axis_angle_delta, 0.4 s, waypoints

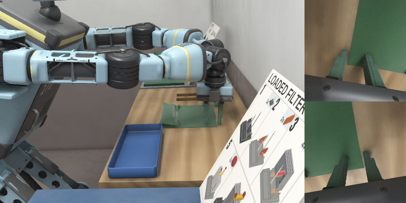R 661 -50 13, -6 1 -100, 100 -1 -6, 31. L 662 153 13, -5 0 -100, -100 0 5, 31. Base. Camera 598 -1193 413, -11 96 -27, 99 10 -6

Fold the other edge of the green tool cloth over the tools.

right position: -0.1 0.0 -0.4; rotation: 0.26 0.97 0.02 0.3; gripper: 3.3
left position: 0.0 0.0 -0.1; rotation: -0.47 0.88 -0.02 0.1
base: 0.0 0.0 0.0
